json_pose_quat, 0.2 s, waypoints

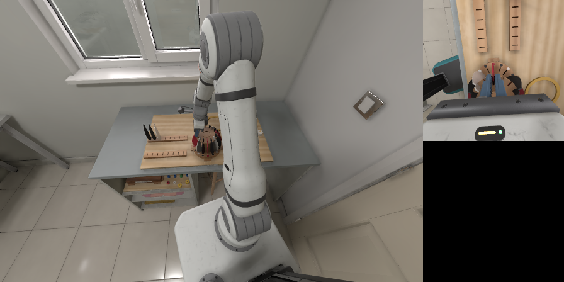R 523 14 151, 5 18 -98, 97 -26 0, 8. Base. Head -20 52. Camera -6 124 760, 58 -22 -78, -35 -94 0
{"arm": {"position": [0.523, 0.014, 0.151], "rotation": [0.057, -0.789, -0.607, -0.075], "gripper": 0.008}, "base": [0.000, 0.000, 0.000], "head": [-0.355, 0.902]}

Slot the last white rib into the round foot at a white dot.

{"arm": {"position": [0.524, 0.014, 0.170], "rotation": [0.057, -0.788, -0.609, -0.075], "gripper": 0.009}}
